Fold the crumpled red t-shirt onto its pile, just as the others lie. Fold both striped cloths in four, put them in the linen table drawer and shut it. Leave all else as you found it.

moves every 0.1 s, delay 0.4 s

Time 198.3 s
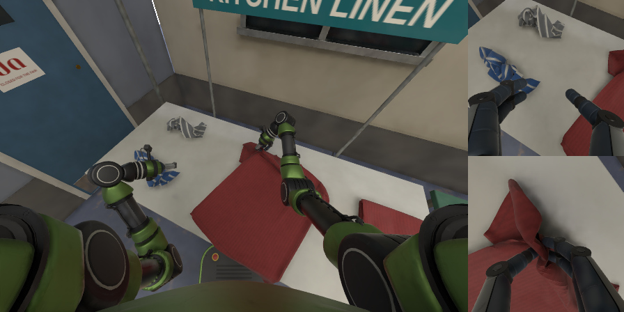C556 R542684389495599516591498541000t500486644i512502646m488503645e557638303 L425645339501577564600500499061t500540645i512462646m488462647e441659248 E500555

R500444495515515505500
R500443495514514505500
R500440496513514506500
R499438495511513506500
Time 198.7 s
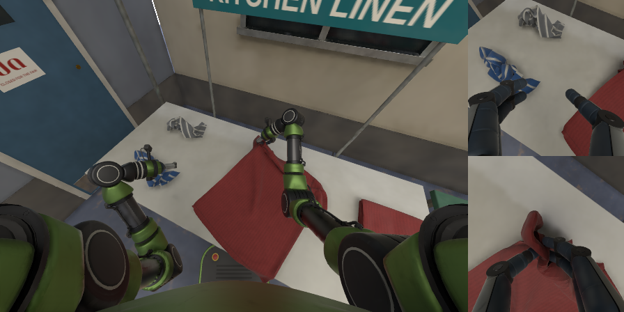C556 R542666389494594534597498525000t500486643i512502646m488503645e557644295 L425645339501577564600500499061t500540645i512462646m488462647e441659248 E500555

R499435496509513506500
R499433496508512506500
R499431496507512506500
R499431496507512506500
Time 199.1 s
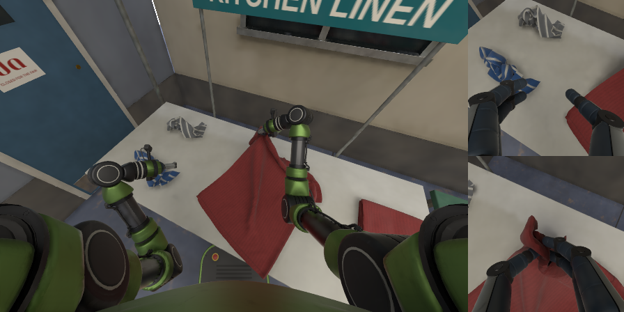C556 R542648388495587549600500510000t500487643i512502646m488503645e557647290 L425645339501577564600500499061t500540645i512462646m488462647e441659248 E500555

R499430495507512506500
R499431495507512506500
R499431495507512506500
R498431496506512506500
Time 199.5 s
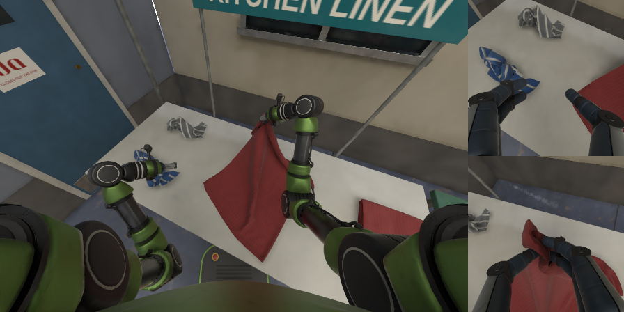C556 R541627387497582557600506496000t500487643i512502646m488503645e557645294 L425645339501577564600500499061t500540645i512462646m488462647e441659248 E500555

R498431496506512508500
R499432497505512509500
R500433497505512512500
R500434497504513514500
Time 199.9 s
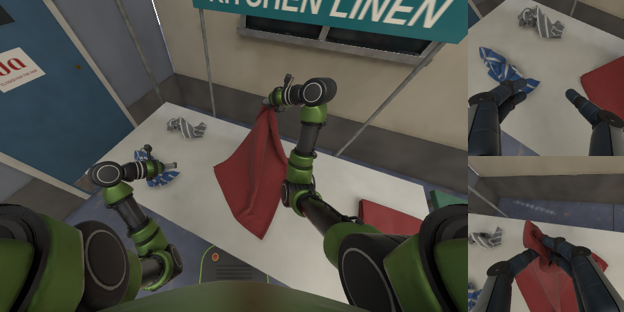C556 R541605386500578563598514484000t500487643i512502646m488503645e557639302 L425645339501577564600500499061t500540645i512462646m488462647e441659248 E500555

R500435497503513516500
R501436498502513517500
R501441498502512517500
R501448498502511515500
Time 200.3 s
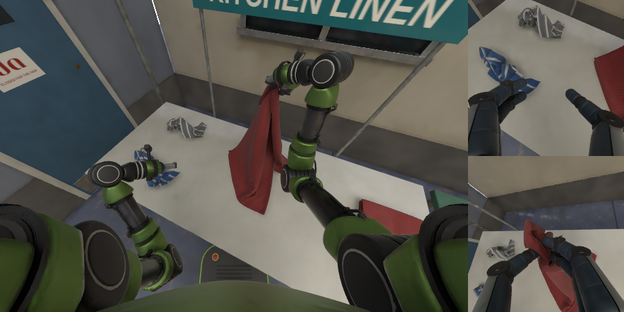C556 R541584386500574567593525472000t500487643i512502646m488503645e556629312 L425645339501577564600500499061t500540645i512462646m488462647e441659248 E500555

R500459498502508512500
R500470498502506509500
R500482498
hold
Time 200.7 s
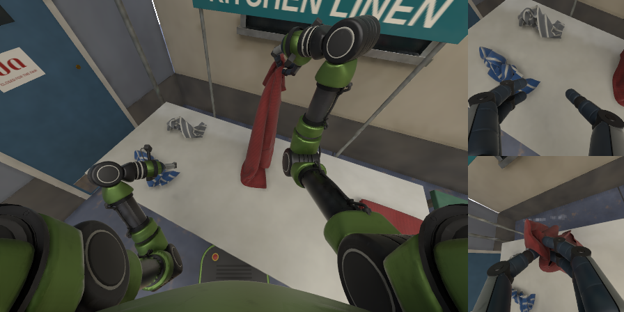C556 R541565386496573569582541461000t500487643i512502646m488503645e557617322 L425645339501577564600500499061t500540645i512462646m488462647e441659248 E500555

hold
hold
hold
hold
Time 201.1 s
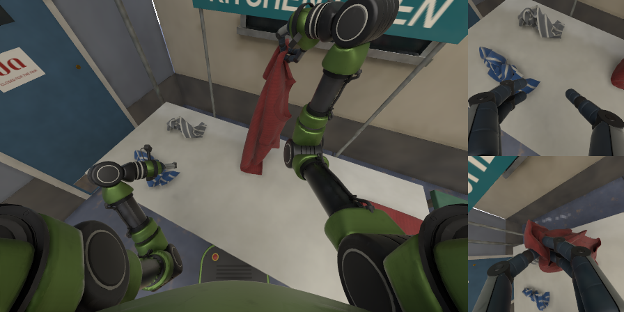C556 R540556386494571570575549456000t500487643i512502646m488503645e557610326 L425645339501577564600500499061t500540645i512462646m488462647e441659248 E500555

R500497499 L500498499
R501492499e500493500 L500492499e501492499
R501483499e500484500 L500483499e501484499
R501473498e500475500 L500474499e500475500
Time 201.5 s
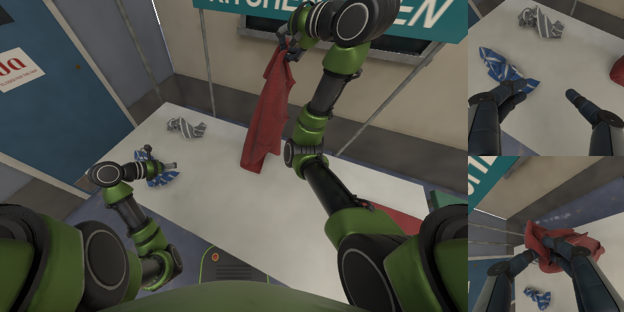C556 R540555386494571570575550456000t500487643i512502646m488503645e557609326 L425645339501577564600500499061t500540645i512462646m488462647e441659248 E500555

R500466498e500468502 L501466498e499471503
R500463498e500465503 L501464498e498470504
R500465498e500466502 L500465499e498470503
R500468498e500469501 L500468499e499470501
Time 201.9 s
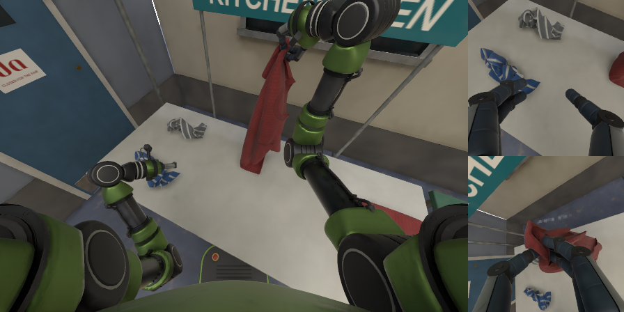C556 R541555386494571570575550456000t500487643i512502646m488503645e557610326 L425645339501577564600500499061t500540645i512462646m488462647e441660248 E500555

R500469498e500470500 L500469499e500470500
R500469498e500470500 L500469499e500470500
R501472498e500473499 L500472499e502470498
R501478498e500479497 L500479499e503473495
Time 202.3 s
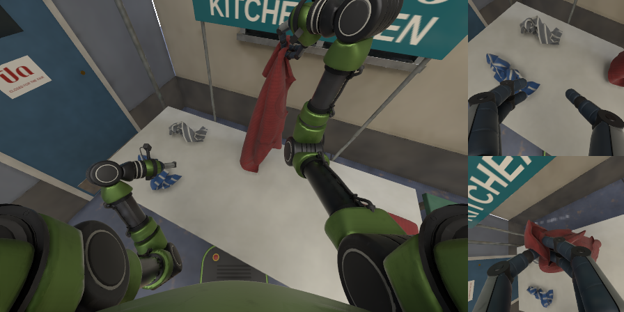C556 R540554386494571570575550456000t500487643i512502646m488503645e557609327 L425644339501577564600500499061t500540645i512462646m488462647e440661249 E500555

hold
hold
hold
R500498499 L500498499
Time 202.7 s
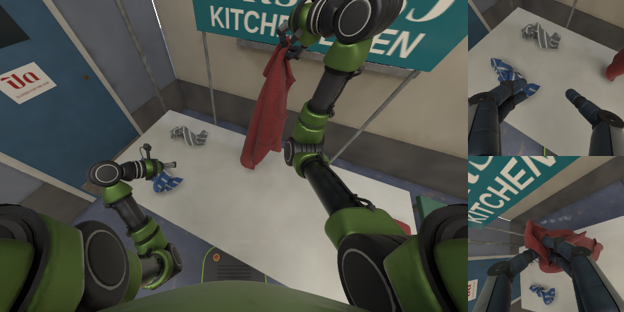C556 R540554386494571570575550456000t500487643i512502646m488503645e557609327 L425644339501577564600500499061t500540645i512462646m488462647e440661249 E500555

hold
hold
hold
hold
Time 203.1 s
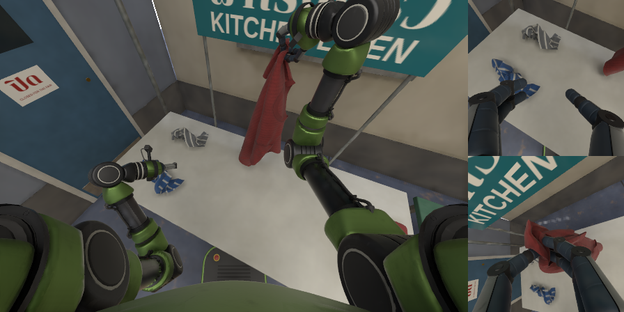C556 R541556386494571570575550456000t500487643i512502646m488503645e557610326 L425646339501577564600500499061t500540645i512462646m488462647e441659248 E500555

B499501498
B496508491
B490520478
L498499498501500500500 B485532463
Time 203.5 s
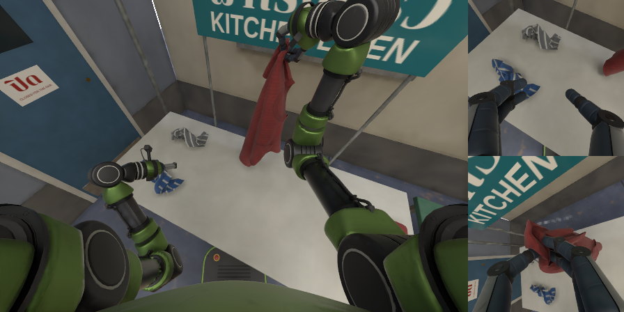C556 R540556386494571570575550456000t500487643i512502646m488503645e557610326 L425645338501577564600500499061t500540645i512462646m488462647e441659248 E500555

B480542451
B476550442
B474556437
B474558434
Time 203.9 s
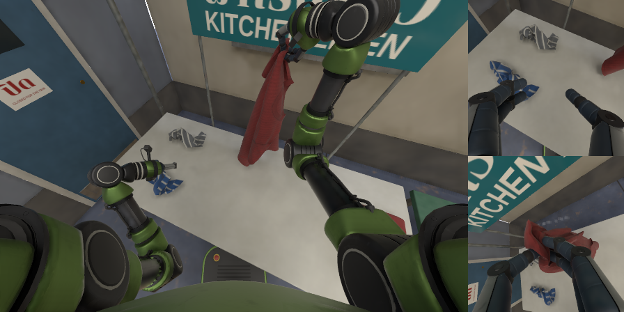C556 R540556385494571570575550456000t500488643i512502646m488503645e555609326 L424645338500577564600500499061t500540645i512462646m488462647e440659246 E500555

B474556435
B476552439
B479545448
L502499499 B483536458
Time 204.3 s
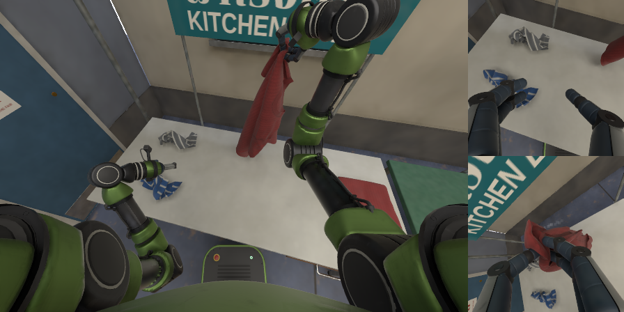C555 R540555386494571570575550457000t500488643i512502646m488503645e557610330 L425645339501576565600500499061t500540645i512462646m488462647e443660248 E500555

B488524471
B494512485
hold
hold
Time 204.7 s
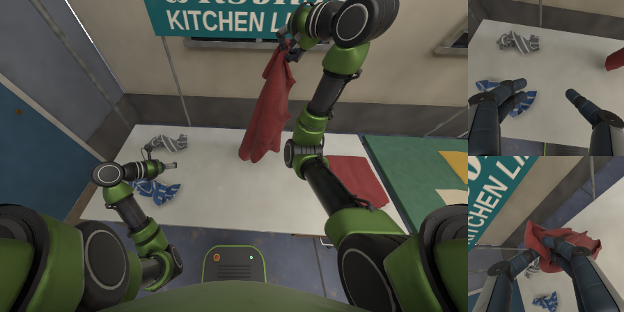C555 R541555386494571570575549456000t500488643i512502646m488504645e558610328 L425645339501576564600500499061t500540645i512462646m488462647e443659249 E500555

hold
hold
hold
hold
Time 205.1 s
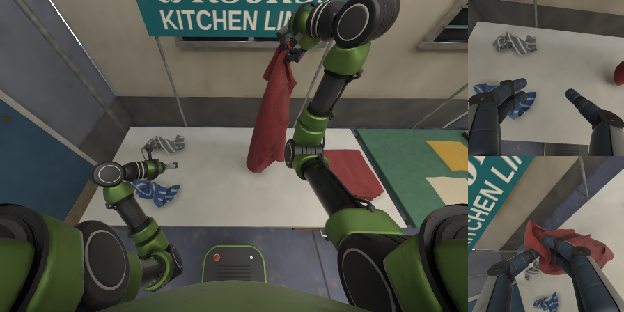C556 R541556386494571570575550456000t500488643i512502646m488504645e558610326 L426645339501577564600500499061t500540645i512462646m488462647e442659248 E500555

hold
hold
hold
hold
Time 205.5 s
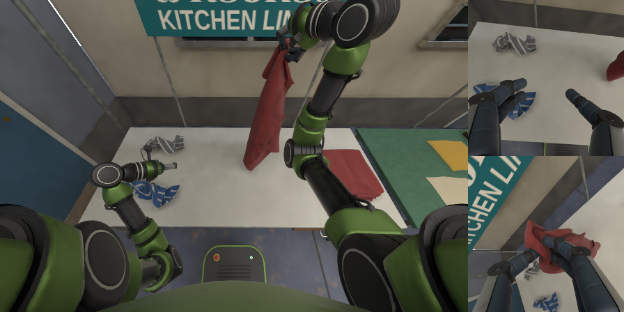C556 R540555386494571570575550456000t500488643i512502646m488504645e557610326 L425645338501576564600500499061t500540645i512462646m488462647e441659247 E500555

hold
hold
hold
hold
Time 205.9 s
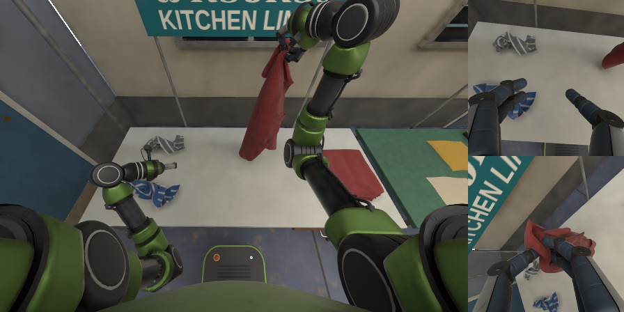C556 R540556386494571570575550456000t500488643i512502646m488504645e557610326 L425645339501577564600500499061t500540645i512462646m488462647e441659247 E500555

hold
hold
hold
hold
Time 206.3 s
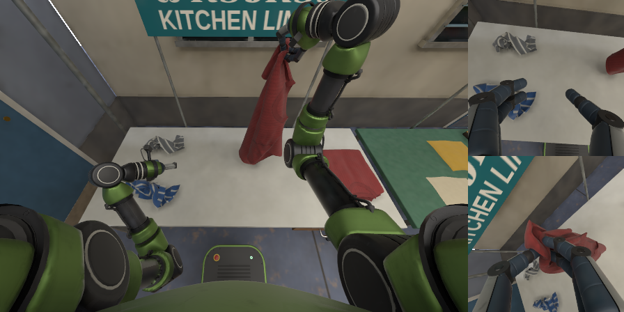C556 R541555386494571570575550456000t500488643i512502646m488504645e557610326 L425645339501576564600500499061t500540645i512462646m488462647e441659248 E500555

hold
hold
hold
hold
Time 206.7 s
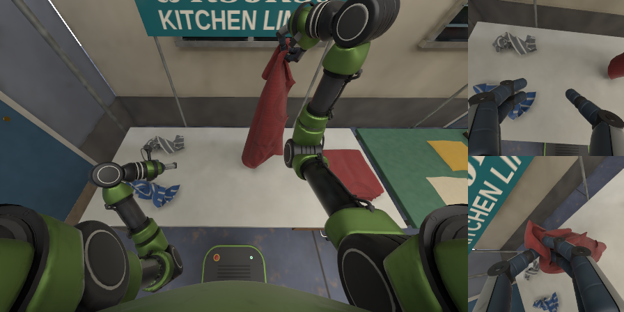C556 R540555386494571570575550456000t500488643i512502646m488504645e557610326 L425645339501577564600500499061t500540645i512462646m488462647e441659247 E500555

hold
hold
hold
hold
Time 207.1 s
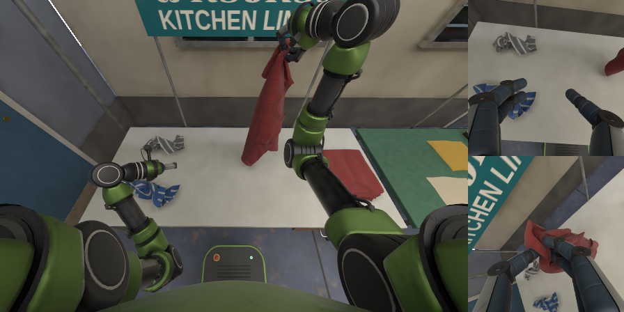C556 R540555386494571570575550456000t500488643i512502646m488504645e557610326 L425645339501576564600500499061t500540645i512462646m488462647e441659247 E500555

hold
hold
hold
hold
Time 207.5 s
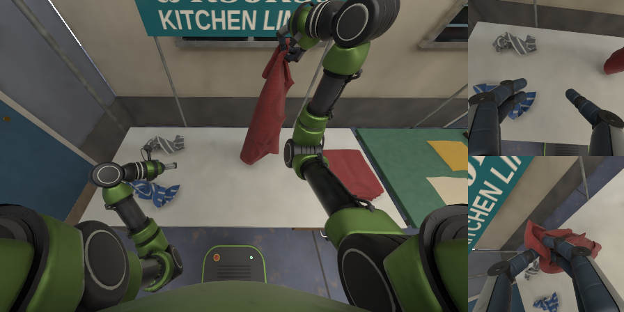C556 R540555386494571570575550456000t500488643i512502646m488504645e557610326 L425645339501576564600500499061t500540645i512462646m488462647e441659247 E500555

hold
hold
hold
hold
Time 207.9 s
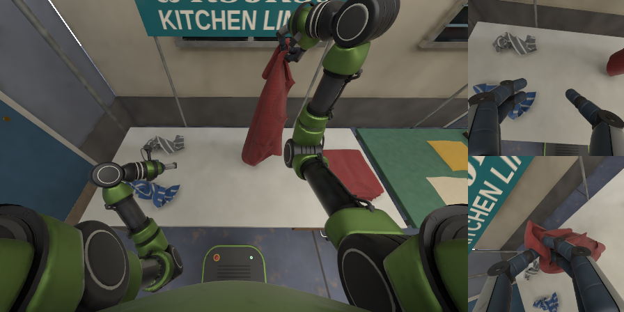C556 R540555386494571570575550456000t500488643i512502646m488504645e557610326 L425645339501576564600500499061t500540645i512462646m488462647e441659247 E500555

hold
hold
hold
hold
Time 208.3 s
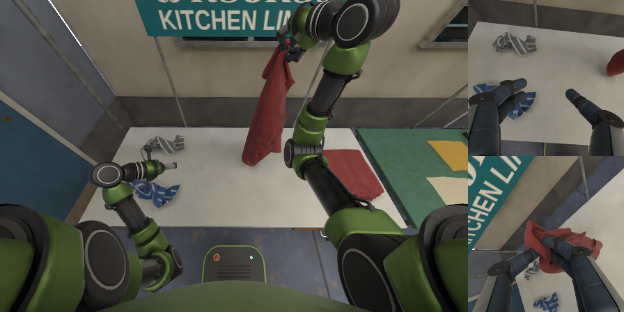C556 R540555386494571570575550456000t500488643i512502646m488504645e557610326 L425645339501576564600500499061t500540645i512462646m488462647e441659247 E500555

hold
hold
hold
hold
